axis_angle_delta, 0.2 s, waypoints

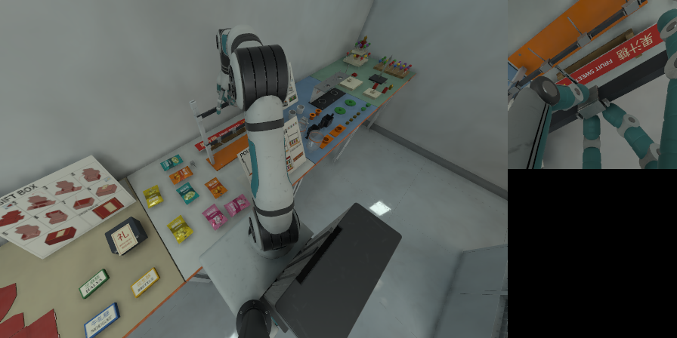R 619 -283 384, 18 -2 -98, 98 3 18, 21, tips 0 -19 147, 90 -29 144, 11 15 147, -11 14 147, -98 -32 141. Base. Camera -5 136 864, 42 -39 -82, -68 -73 0

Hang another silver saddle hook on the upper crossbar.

position: 0.0 0.0 0.0; gripper: 2.6; thumb: 0.0 -0.2 0.0; index: 0.5 -0.1 -0.2; middle: 0.2 0.2 0.0; ring: -0.2 0.2 -0.1; little: -0.4 -0.1 -0.2
